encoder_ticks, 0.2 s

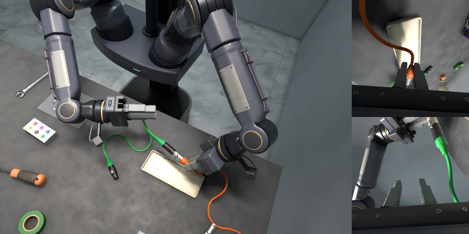R joints -28 77 7 54 71 78 160, 426 310 159, -52 85 3, -15 -5 -99, 34. L joints 16 36 -45 73 46 81 12, 475 476 90, 31 -48 -82, 91 -8 40, 12. Torso joints 422. Camera 725 519 721, -49 -22 -85, -51 86 8
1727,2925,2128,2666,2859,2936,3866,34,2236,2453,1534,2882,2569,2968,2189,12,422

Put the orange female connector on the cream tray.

1726,2923,2128,2669,2860,2934,3865,34,2181,2481,1496,2854,2519,2963,2311,0,422
